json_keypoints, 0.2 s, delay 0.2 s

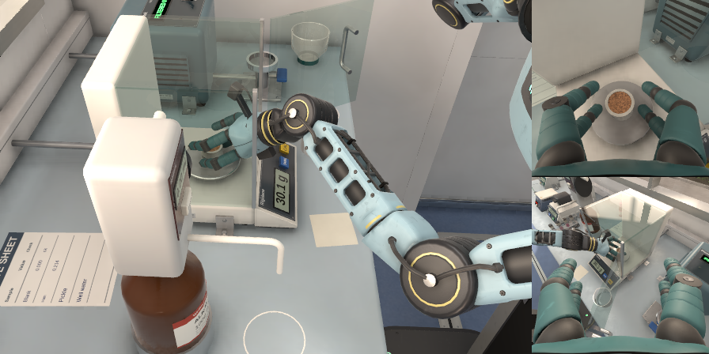R 440 -343 1231, 55 62 -56, 74 -67 0, 112, tips 19 -66 131, 19 66 131, -19 66 131, -19 -66 131. L 607 -151 982, 76 -34 -56, -45 -89 -7, 55, tips 19 36 131, 19 -35 131, -19 -34 131, -19 34 131. Camera 496 521 1555, 1 -72 -70, -100 -4 2
{"right": {"points": [373.4, -417.0, 1297.8, 390.9, -298.8, 1231.0, 488.9, -386.7, 1230.9], "thumb": [18.6, -65.8, 131.2], "index": [18.6, 65.7, 131.2], "middle": [-18.6, 65.7, 131.2], "ring": [-18.6, -65.7, 131.2]}, "left": {"points": [516.7, -110.7, 1049.2, 590.5, -184.3, 979.0, 624.3, -117.5, 984.6], "thumb": [18.6, 35.7, 131.2], "index": [18.6, -35.5, 131.2], "middle": [-18.6, -34.2, 130.7], "ring": [-18.6, 33.9, 130.5]}}

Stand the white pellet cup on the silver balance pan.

{"right": {"points": [373.6, -417.2, 1297.5, 390.9, -298.9, 1230.8, 489.2, -386.6, 1230.8]}, "left": {"points": [502.1, -106.0, 1052.0, 575.9, -179.8, 981.8, 609.8, -112.8, 987.3], "thumb": [18.6, 35.5, 131.2], "index": [18.6, -35.2, 131.1], "middle": [-18.6, -35.3, 130.9], "ring": [-18.6, 35.3, 130.6]}}
